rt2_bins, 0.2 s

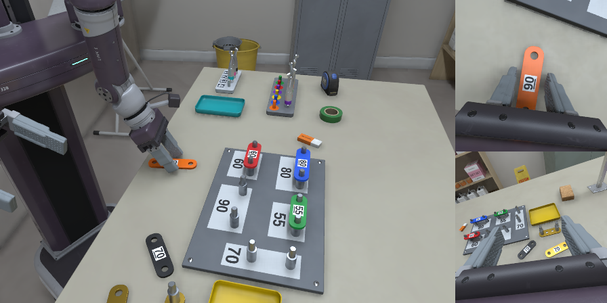R 479 -184 259, 83 42 -38, 42 -90 -9, 94. L 369 126 17, 37 26 -89, 58 -81 0, 46. Camera 895 -271 557, -52 58 -63, 76 65 -2

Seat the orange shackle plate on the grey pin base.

0 128 128 128 128 128 128 0 128 129 128 128 128 128 238
